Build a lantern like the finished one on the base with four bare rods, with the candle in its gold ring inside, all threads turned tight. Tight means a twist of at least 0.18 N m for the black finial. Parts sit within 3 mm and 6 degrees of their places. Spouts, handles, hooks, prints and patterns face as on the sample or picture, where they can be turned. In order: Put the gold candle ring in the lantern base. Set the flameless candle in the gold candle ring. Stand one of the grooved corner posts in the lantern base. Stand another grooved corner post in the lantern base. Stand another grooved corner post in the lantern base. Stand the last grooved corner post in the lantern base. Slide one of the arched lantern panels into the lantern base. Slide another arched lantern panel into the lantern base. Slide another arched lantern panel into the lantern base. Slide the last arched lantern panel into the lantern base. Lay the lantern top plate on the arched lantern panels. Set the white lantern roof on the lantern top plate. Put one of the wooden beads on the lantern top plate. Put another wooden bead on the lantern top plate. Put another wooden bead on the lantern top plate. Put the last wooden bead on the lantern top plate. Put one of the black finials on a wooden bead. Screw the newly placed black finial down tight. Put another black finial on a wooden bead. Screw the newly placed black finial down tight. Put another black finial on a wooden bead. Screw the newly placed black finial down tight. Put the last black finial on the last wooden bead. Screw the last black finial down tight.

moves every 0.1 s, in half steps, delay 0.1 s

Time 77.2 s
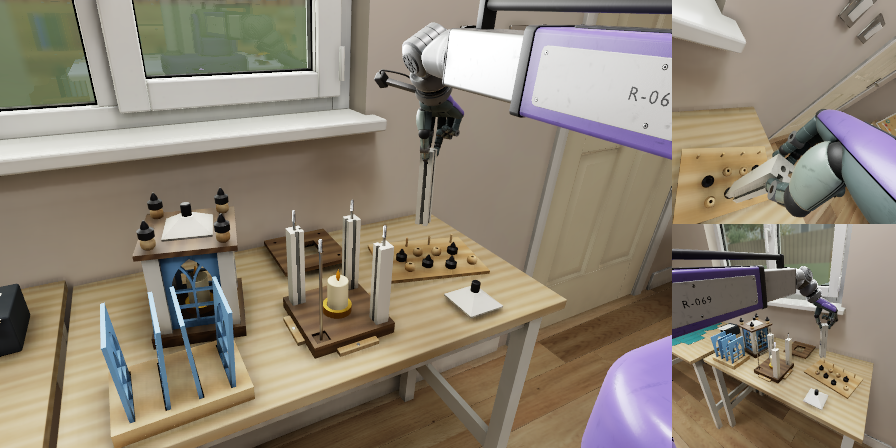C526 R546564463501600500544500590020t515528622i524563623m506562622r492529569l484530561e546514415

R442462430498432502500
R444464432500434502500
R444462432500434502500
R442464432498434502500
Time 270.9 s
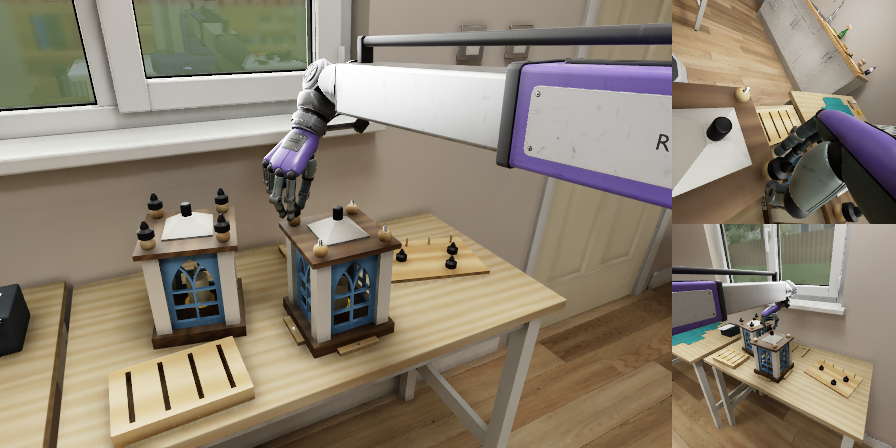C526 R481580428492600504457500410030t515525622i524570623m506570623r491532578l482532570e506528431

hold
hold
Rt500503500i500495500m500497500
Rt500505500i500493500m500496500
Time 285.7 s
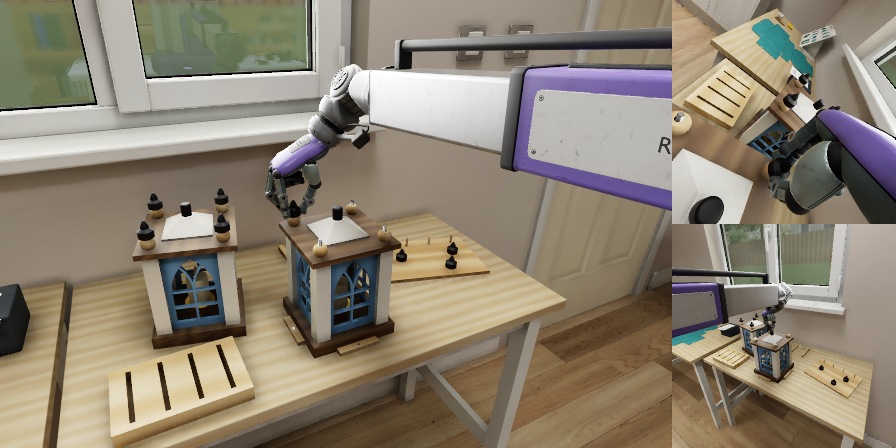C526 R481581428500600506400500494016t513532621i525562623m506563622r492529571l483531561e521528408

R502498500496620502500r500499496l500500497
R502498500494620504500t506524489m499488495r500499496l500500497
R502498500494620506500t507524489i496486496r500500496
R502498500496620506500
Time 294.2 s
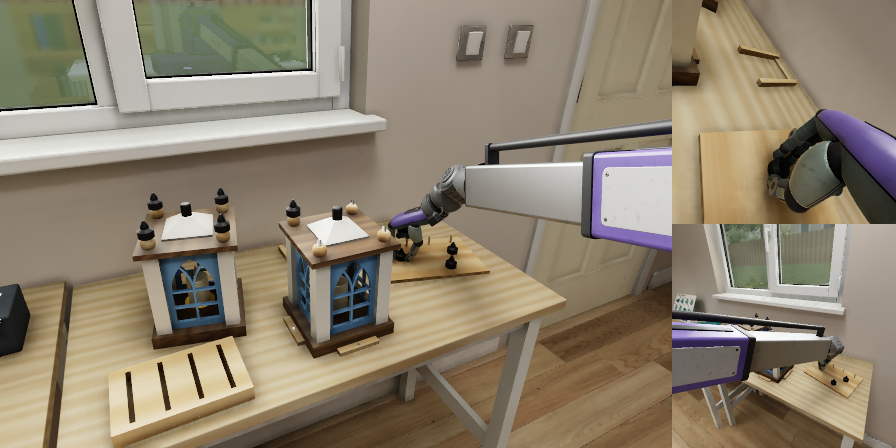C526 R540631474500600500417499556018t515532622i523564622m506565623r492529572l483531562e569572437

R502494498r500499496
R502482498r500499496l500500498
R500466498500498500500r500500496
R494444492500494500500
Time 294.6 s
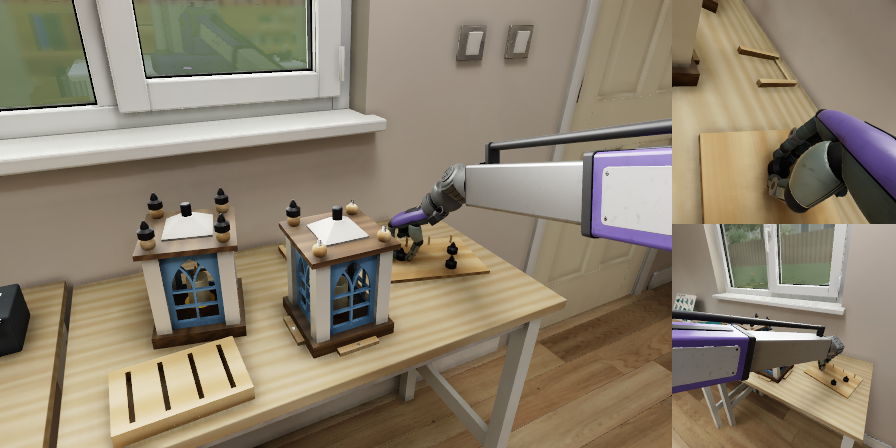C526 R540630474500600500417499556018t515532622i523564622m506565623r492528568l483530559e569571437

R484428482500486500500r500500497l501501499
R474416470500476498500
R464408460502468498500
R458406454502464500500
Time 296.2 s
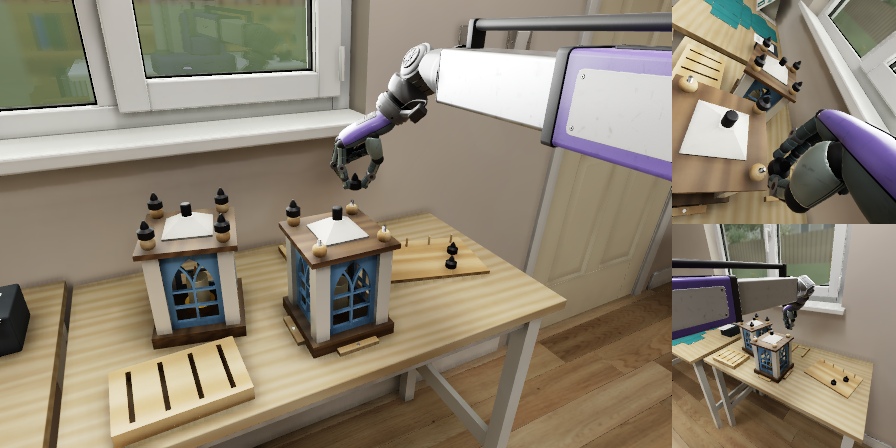C526 R508573441500600503400500508018t515532622i523564622m506565623r492529564l484531556e545523417

hold
hold
R502498500
hold
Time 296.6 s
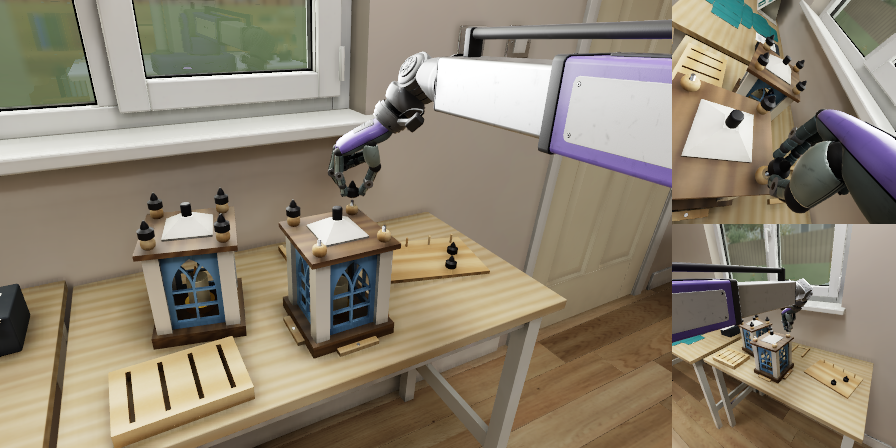C526 R508576441500600503400500508018t515532622i523564622m506565623r492529564l484531556e545524417

hold
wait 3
Ri499494499m500491496l500500503
hold
hold
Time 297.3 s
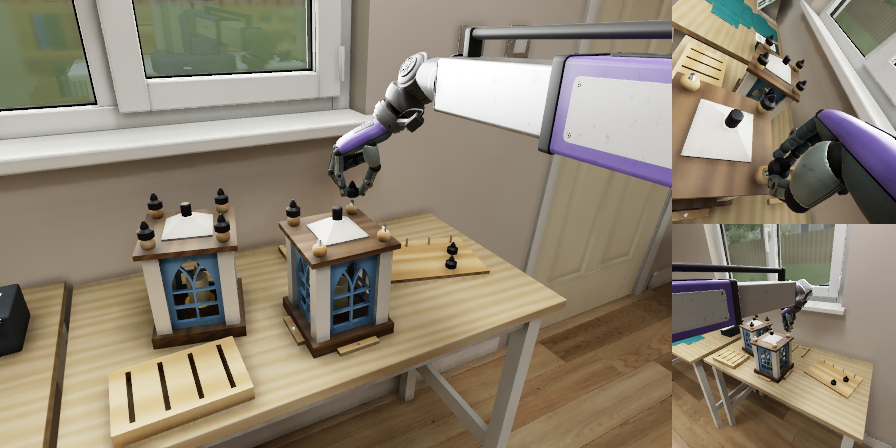C526 R508576441500600503400500508018t515532622i523564623m506565623r492529564l483531557e545524417

Rm500492497
Rl501500502
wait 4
R504504498
R504508496
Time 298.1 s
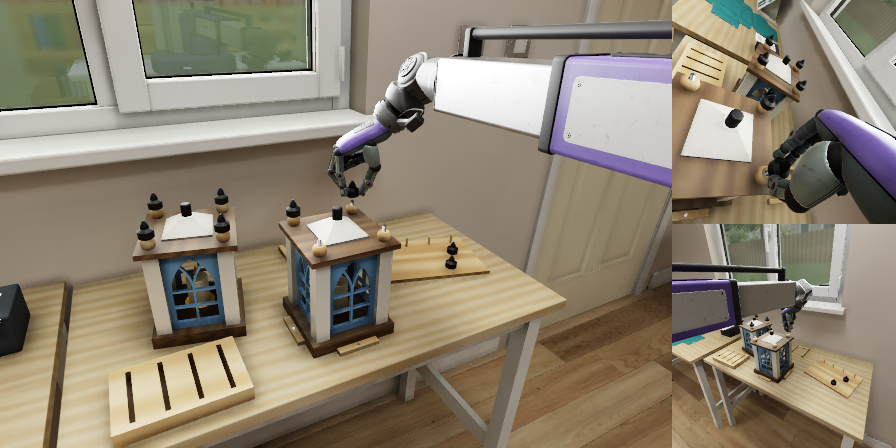C526 R508576441500600503400500508018t515532622i523564623m506565623r492529564l483531558e545524417

R502510498
R502508498
hold
R502500498
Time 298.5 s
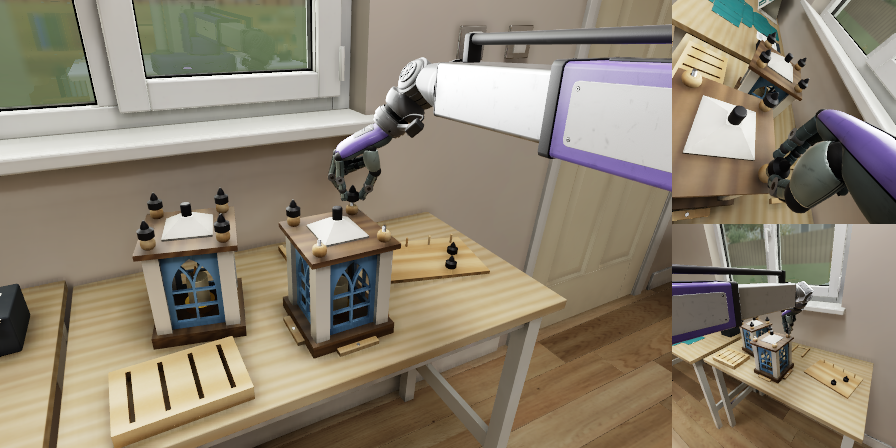C526 R508578440500600503400500508018t515532622i523564623m506565623r492529564l483531558e545526417

hold
hold
R502502498
R502508498
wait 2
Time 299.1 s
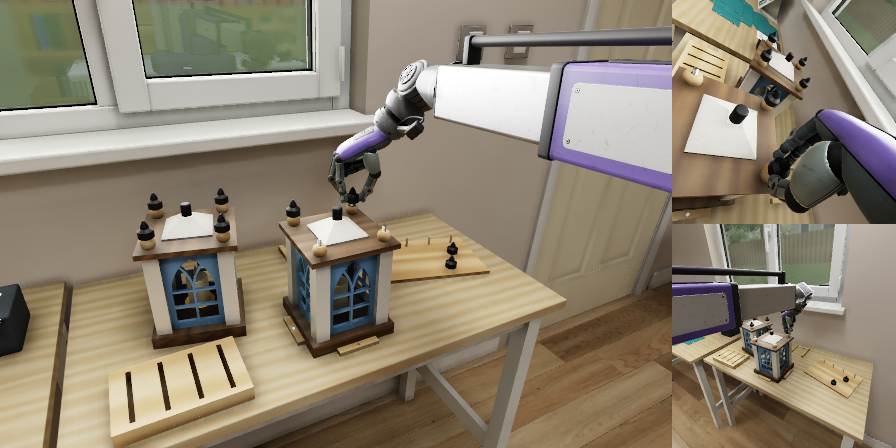C526 R508579440500600503400500508018t514532622i523564623m506565623r492529564l483531558e545527417

hold
R502500500500512500500
R502500498500526500500
R502500498500546500500
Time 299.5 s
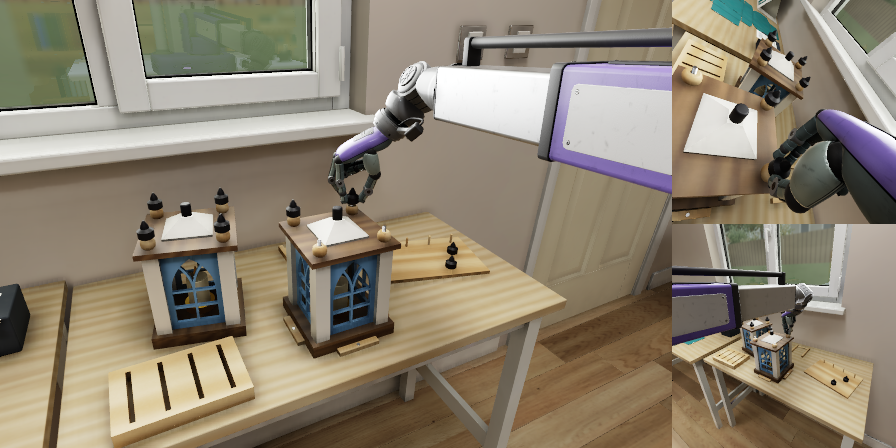C526 R508579440500600503401500513018t514532622i523564623m506565623r492529564l483531558e545527415

R500500498500564500500
R500500498500588500500
R500500498500608500500
R500500498502616500500
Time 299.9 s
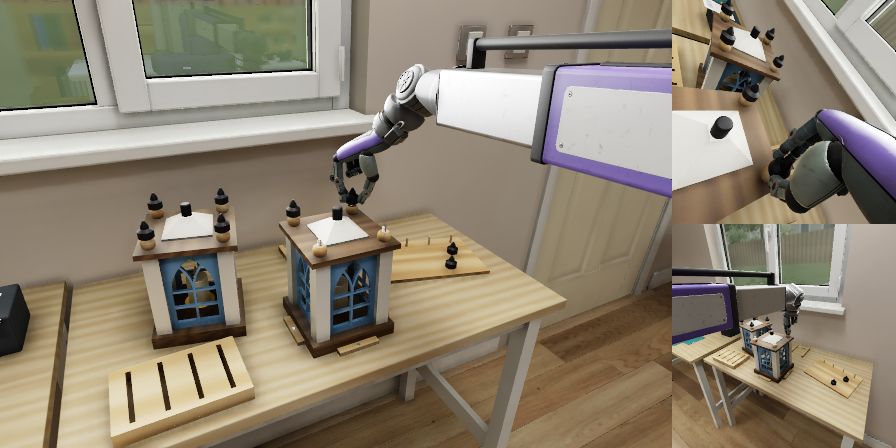C526 R508579440502600502418500558018t514532622i523564623m506566623r492529564l483531558e540527401

R500500498502616500500
R500500500502618498500
R500500500502620498500
R500500502502622498500
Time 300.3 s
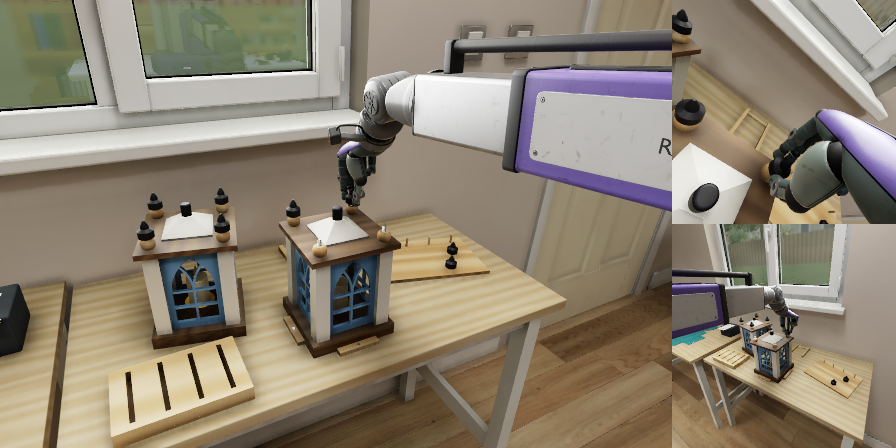C526 R507579440502600500484501599018t514532621i524564623m506566623r492529564l483531558e525527392

R502500502502622498500
R502500502502622498500
R502500502500622498500
R502500502500622498500
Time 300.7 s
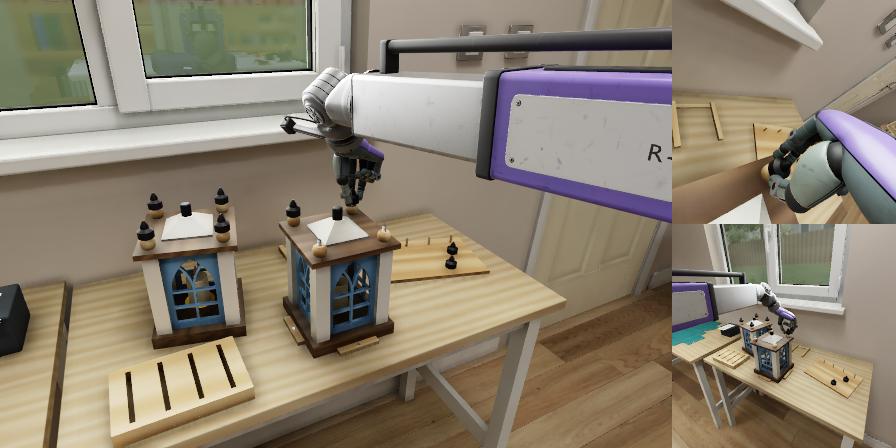C526 R507579441502600499562500579018t514532621i524564623m506566623r492529564l483531558e505527399

R504500502500622498500
R504500502498622498500
R504500500498616500500
R504498500498580500500
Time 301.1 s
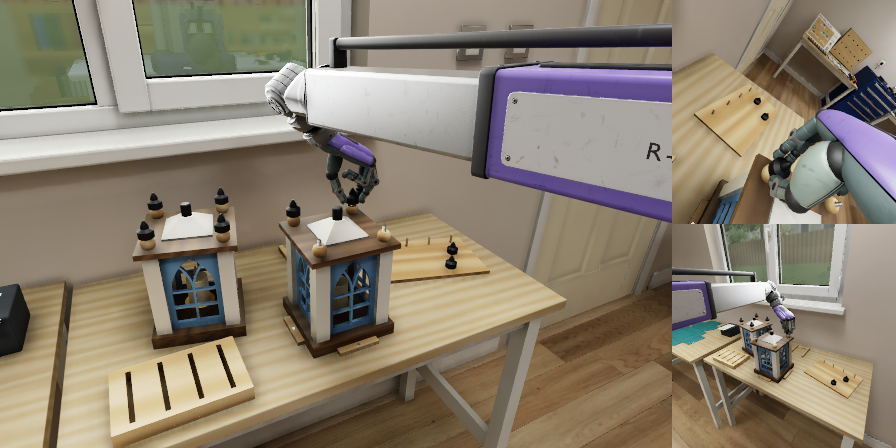C526 R507579441500600498600500509018t514532621i523564623m506565623r492529564l483531558e494527418

R504498498498538498500
hold
hold
R502500498502498502500t501511496i499495499m500493498r500500499l500500502
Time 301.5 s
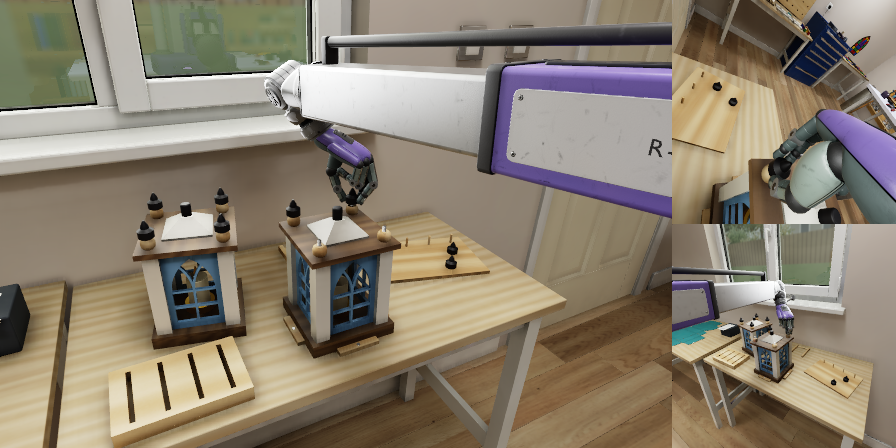C526 R507579441501600497599499483018t514532622i523564623m506565623r492529564l483531558e494527423

Rt500504499i500498500m500497499l500500501
R502498496504494500500t500499500i500501500m500501500r499500500l501500500
R502498498504488500500r499500500l501500500
R502500496506470500500i500501500m500501500r500500499
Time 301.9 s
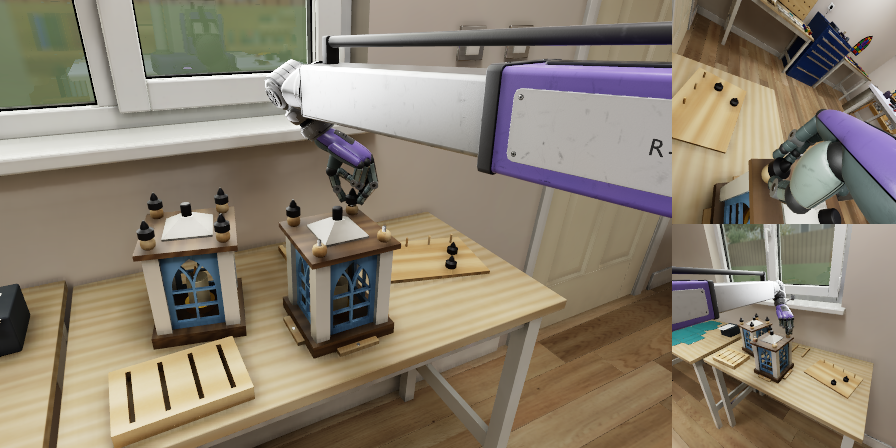C526 R507579441500600499599499486021t514530622i524565623m507566623r492529565l482531558e494527421

R504498496506450500500t500499500i500501500m500501500r500500499
R504498496508420502500t500498500i500503500m500503500
R506496498506394502500t500496500i500504500m500504500
R506496496506380502500i500502500m500502500
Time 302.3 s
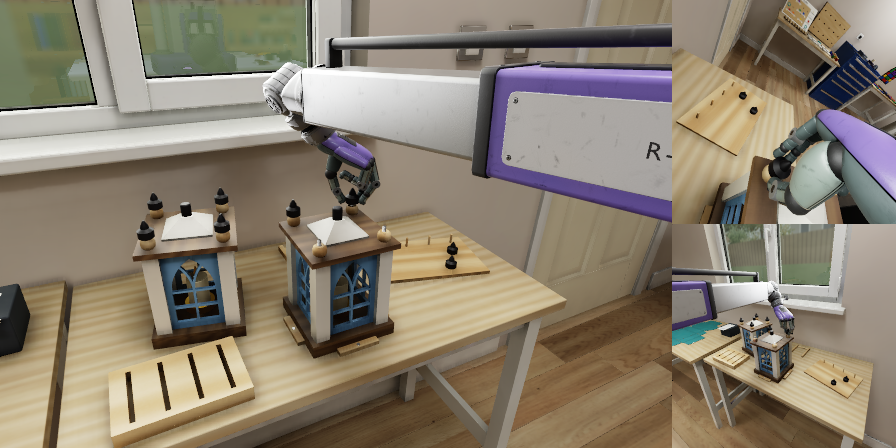C526 R507580441499600503597500526025t514529622i524567623m507569623r492529564l482531558e499527406

R504496496504376502500i500501500r499501505l500500502
R504496498502376502500t501499500r499501506l500501509
R504496500500376500500t501499500i500501500l500501507
R504496500500376498500r500500506l500501503
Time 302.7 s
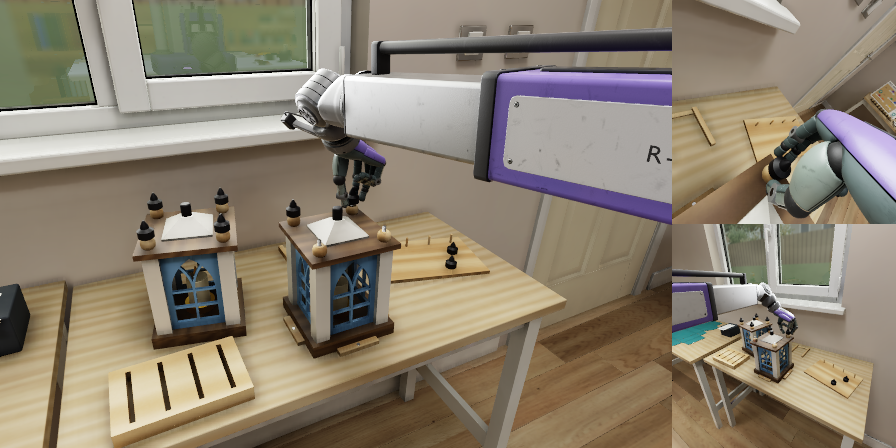C526 R507580440496600501554501584029t514526622i524569623m507570623r492530569l482531561e512527394

R504496500502376498500r500500505l500501502
R504496500504376496500r500500505l500501503
R504496502504376496500r500502504l500501505
R502496500506376494500l500501505
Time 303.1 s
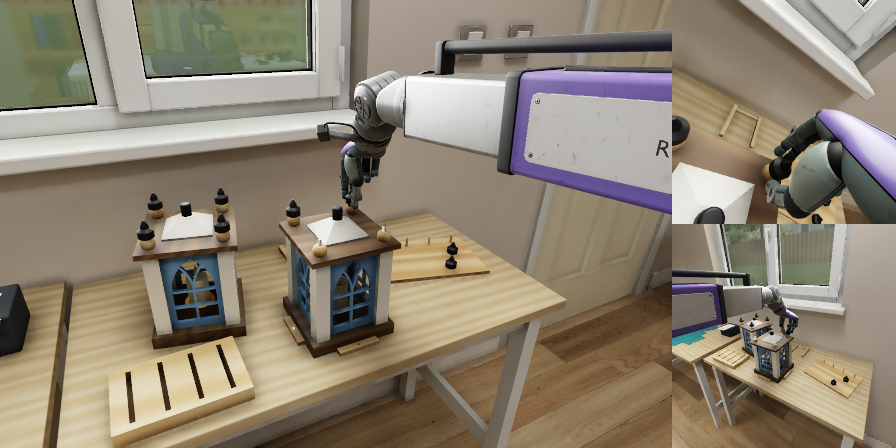C526 R508580440501600499464501593030t515525622i524570623m507570623r492530576l482532567e535527395

R502496500508376496500
R502496500508376498500
R504496500506376500500
R504496500504376502500
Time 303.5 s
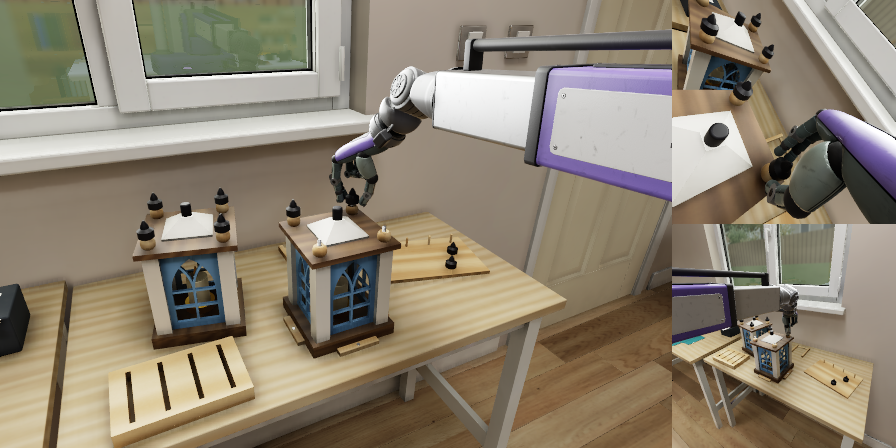C526 R508580440503600506406501535030t515525622i524570623m507570623r492532578l482533570e543527410

R504496500504376502500
R504496502502376502500
R504496502498376500500
R502496502496376498500
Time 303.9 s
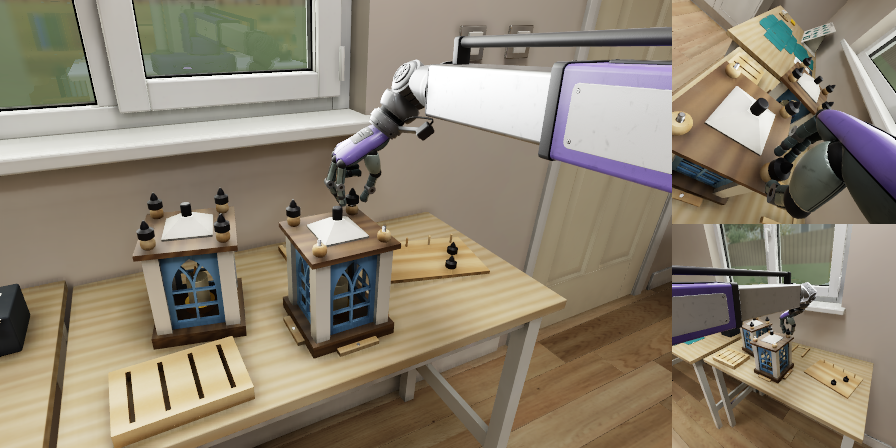C526 R508580441496600509411501454030t515525622i524570623m507570623r492532578l482533570e540527431

R502496502494382498500
R502496502496422498500
R502496500496466498500
hold
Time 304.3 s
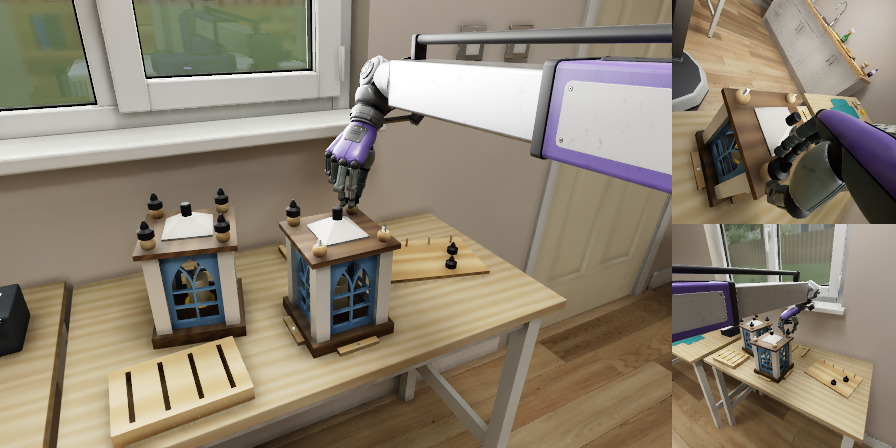C526 R508580441493600504457500410030t515525622i524570623m507570623r492532578l482533571e529527442

hold
hold
Rt500503500i500497500m500496500
R502498498500502500500t500505500i500495500m500495500
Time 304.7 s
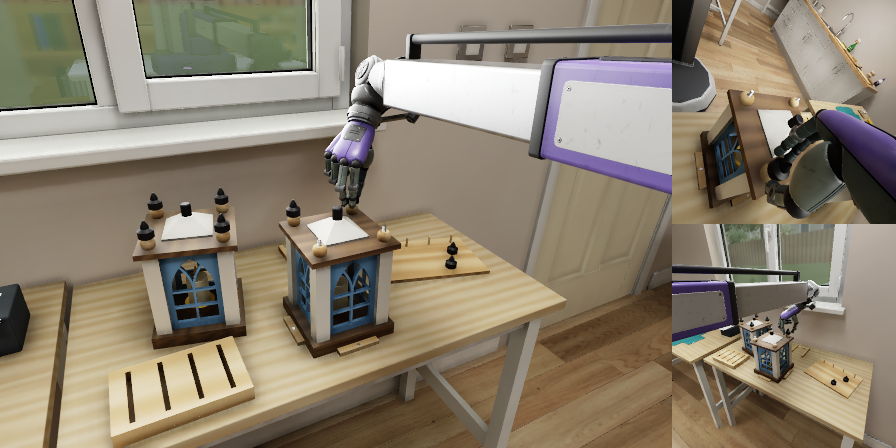C526 R508580441494600502459500409029t515526622i524569623m507569623r492532578l482533571e528527443

Ri500495500m500494500
R502498500500502502500t500504500i500495500m500494500
R502498500500504502500t500499500i500495499m500494500
R502498500500510500500t500501500i500499500m500498499
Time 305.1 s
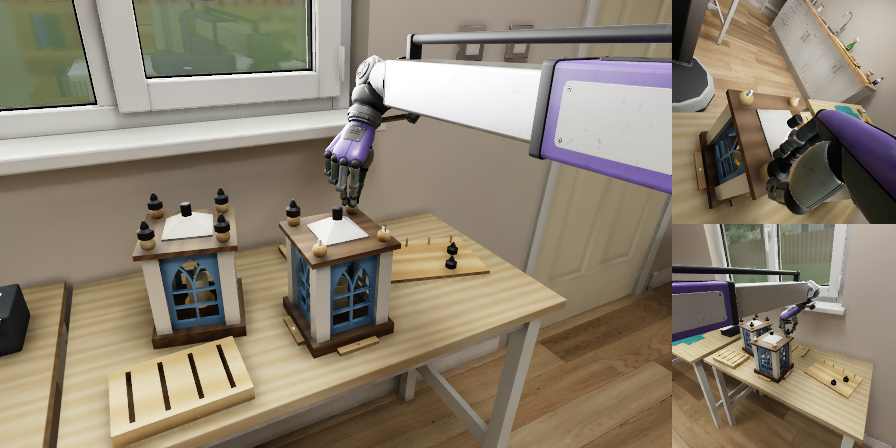C526 R508580441494600502457499410020t515529622i524564623m507564624r492532578l482533571e529527443

R502498498502522500500t501508497i499496499m499496497r500499498l501499499
R502498500502538502500t502516495i498493499m499493497r500499496l501499496
R502498498502564502500t502518493i498490497m499491496l502499496
R502498498502588502500t503517494r500499496l502499496
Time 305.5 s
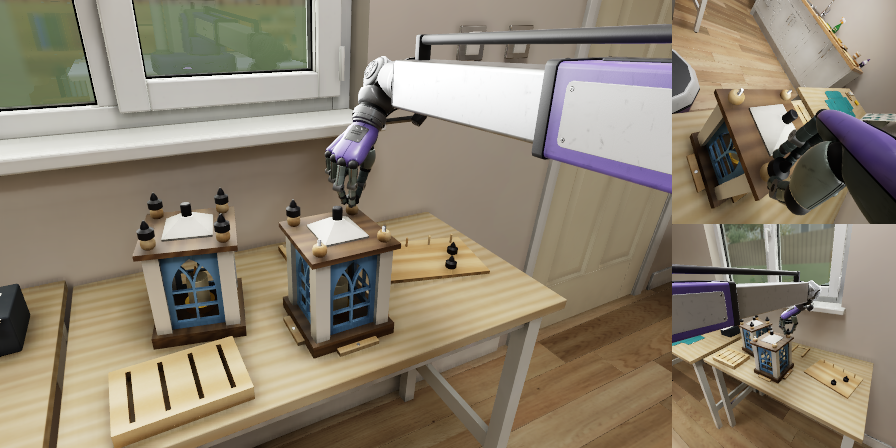C526 R508580441494600505435500424018t515531621i524564623m506563623r492531575l482532567e534527439

R502498496502604502500i498489497m500491496r500499496l502499496
R502496496502614502500m500491497r500499496l501499496
R502496498500620500500r500499496l501499496
R500498498498620500500r500499496l501499496
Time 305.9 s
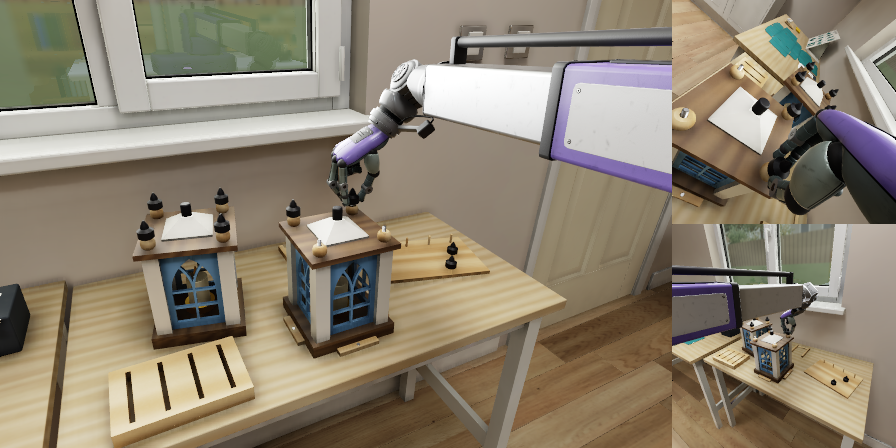C526 R508580441499600507402500478017t514531621i523564623m506562623r492530572l484530563e542527426

R500498498496620502500r500499496l500500497
R502496498496620502500t502517494m500492497r500499496
R502498500494620504500r500499496l500501499
R502498500496620506500
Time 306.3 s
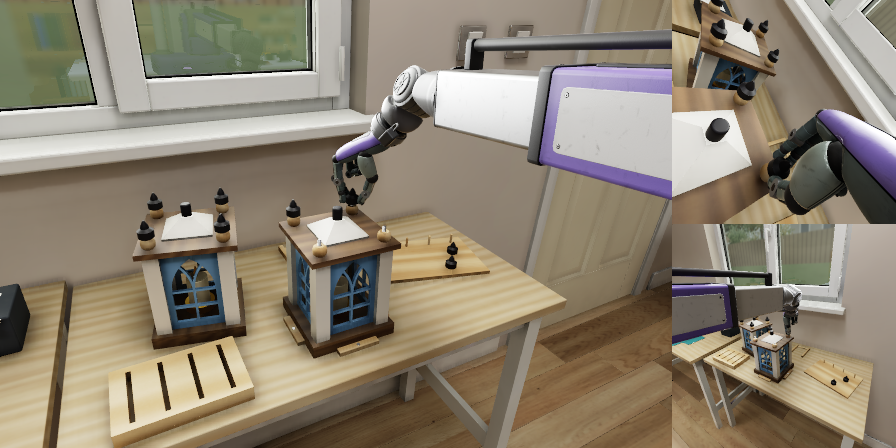C526 R508580441503600502418501557017t514531621i523564623m506562623r492528568l483530559e542527406

R504498498496618508500r500500497l500501499
R502498498498620508500
R502498498500620508500
R502498498502620506500r499501498
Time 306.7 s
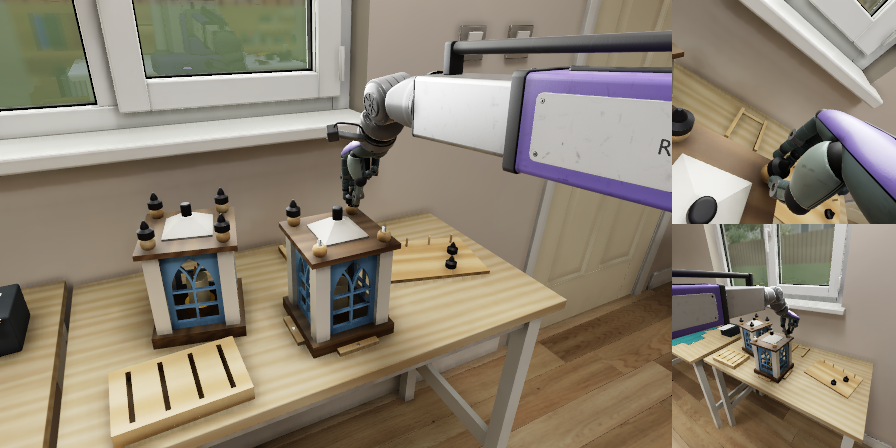C526 R508580441496600499494501600017t514531621i523564623m506562623r492528565l483531557e528527392

R502498498502620506500
R502498498504622504500
R502498498504620500500
R500498498502620498500
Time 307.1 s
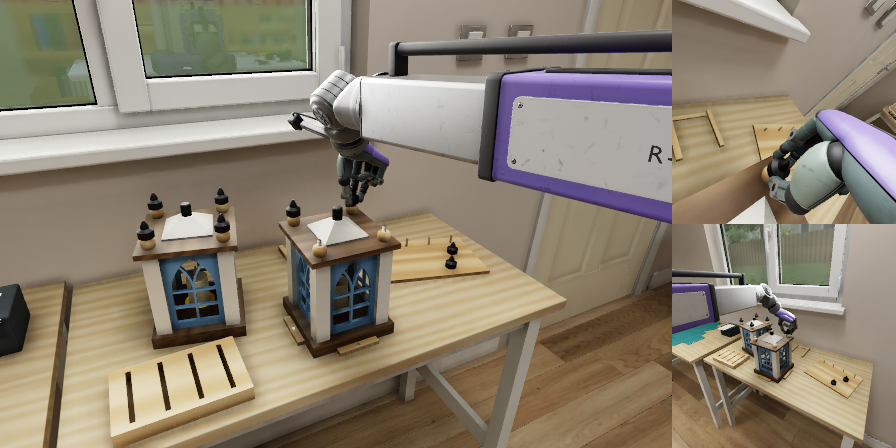C526 R508580441493600506568500573017t514531621i523563623m506562623r492529565l483531557e510528395

R500498498500622498500
R500496500498620498500
R500496500494620498500
R500496500492614500500
